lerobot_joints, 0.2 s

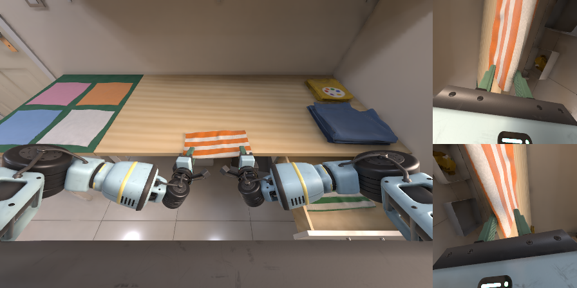R joints 93 28 -114 108 -15 -84 24, 550 -109 787, 94 0 -34, 34 -1 94, 38. L joints 96 29 -119 110 -17 -79 28, 543 104 788, 93 -10 -34, -34 0 -94, 39. Torso joints 404. Base. Head 0 52. Camera 190 0 1302, 62 0 -78, 0 -100 0
{"right_j1.pos": 92.7, "right_j2.pos": 28.0, "right_j3.pos": -113.8, "right_j4.pos": 107.8, "right_j5.pos": -15.3, "right_j6.pos": -83.7, "right_j7.pos": 23.7, "right_grip.pos": 34, "left_j1.pos": 96.4, "left_j2.pos": 29.2, "left_j3.pos": -119.0, "left_j4.pos": 110.1, "left_j5.pos": -17.0, "left_j6.pos": -79.1, "left_j7.pos": 27.7, "left_grip.pos": 36, "t1.pos": 403.7, "forward.pos": 0.0, "left.pos": 0.0, "turn_left.pos": 0.0, "pan.pos": 0.0, "tilt.pos": 51.5}

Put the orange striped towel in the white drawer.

{"right_j1.pos": 92.8, "right_j2.pos": 28.2, "right_j3.pos": -113.7, "right_j4.pos": 108.5, "right_j5.pos": -14.9, "right_j6.pos": -84.0, "right_j7.pos": 23.3, "right_grip.pos": 23, "left_j1.pos": 96.4, "left_j2.pos": 29.4, "left_j3.pos": -118.9, "left_j4.pos": 110.9, "left_j5.pos": -16.8, "left_j6.pos": -79.6, "left_j7.pos": 27.4, "left_grip.pos": 24, "t1.pos": 403.8, "forward.pos": 0.2, "left.pos": 0.0, "turn_left.pos": 0.0, "pan.pos": 0.0, "tilt.pos": 51.5}
